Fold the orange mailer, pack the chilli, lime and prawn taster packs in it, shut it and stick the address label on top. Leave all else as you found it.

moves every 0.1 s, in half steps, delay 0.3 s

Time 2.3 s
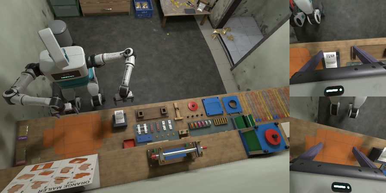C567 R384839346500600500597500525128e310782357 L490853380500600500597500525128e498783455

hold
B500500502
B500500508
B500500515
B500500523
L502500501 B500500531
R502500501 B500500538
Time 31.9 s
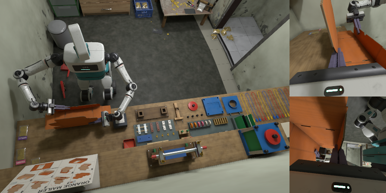C567 R370879372582555515482499598003e276838425 L416876340407534484482498598002e505861420

R500500500500500500540
R500500500500500500540
R500500500500500500540
R500500500500500500540
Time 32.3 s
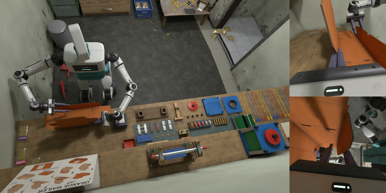C567 R371879372582555515482500598048e276838425 L416876340407534484482498598002e505861420

R500500500500500500540
R500500500500500500540
R501500498500500500540
R501502498500500500520
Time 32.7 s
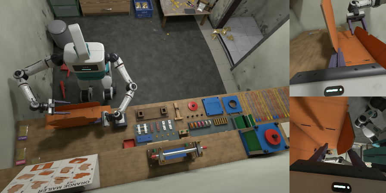C567 R371879372582555515482500598083e276838425 L416876340407534484482498598002e505861420

hold
hold
R476506494501506503500
R437514482500518509500
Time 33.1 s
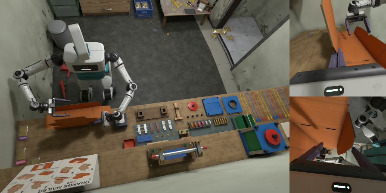C567 R371879372582555515482500598124e276838425 L416876340407534484482498598002e505861420

R409520474499526515500
R403522473500530518500
R407522466500534516500
R414520454501540514500
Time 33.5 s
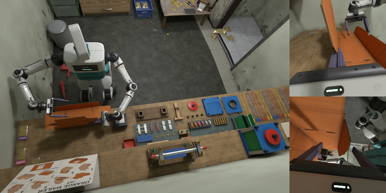C567 R365880370581558509489500599128e274838429 L416876340407534484482498598002e505861420

R433516439502544510500
R463510421500548504500
R505504419500546500500
R549500433497538496500
